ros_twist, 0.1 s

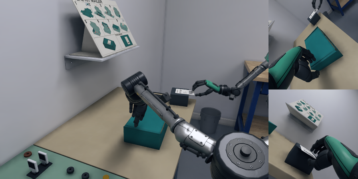R 411 -403 82, 82 13 -56, 55 9 83, 25, tips 15 27 125, 21 67 126, 4 67 125, -13 68 121, -27 70 109. L 556 156 140, 17 0 -99, -12 99 -2, 33, tips 15 -23 124, 21 -71 125, 4 -72 125, -13 -72 122, -27 -74 109. Base. Camera 301 741 521, 39 -84 -37, -90 -43 1

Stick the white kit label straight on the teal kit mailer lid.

right_twist: {linear: {x: 0.045, y: 0.005, z: -0.005}, angular: {x: 0.00, y: 0.00, z: 0.00}}
right_gripper: {position: 0.025}
right_thumb: {thumb_x: 0.000, thumb_y: 0.000, thumb_z: 0.000}
right_index: {index_x: 0.000, index_y: 0.000, index_z: 0.000}
right_middle: {middle_x: 0.000, middle_y: 0.000, middle_z: 0.000}
right_ring: {ring_x: 0.000, ring_y: 0.000, ring_z: 0.000}
right_little: {little_x: 0.000, little_y: 0.000, little_z: 0.000}
left_twist: {linear: {x: 0.000, y: 0.000, z: 0.000}, angular: {x: 0.00, y: 0.00, z: 0.00}}
left_gripper: {position: 0.034}
left_thumb: {thumb_x: 0.000, thumb_y: 0.000, thumb_z: 0.000}
left_index: {index_x: 0.000, index_y: 0.000, index_z: 0.000}
left_middle: {middle_x: 0.000, middle_y: 0.000, middle_z: 0.000}
left_ring: {ring_x: 0.000, ring_y: 0.000, ring_z: 0.000}
left_little: {little_x: 0.000, little_y: 0.000, little_z: 0.000}
cmd_vel: {linear: {x: 0.000, y: 0.000}, angular: {z: 0.00}}
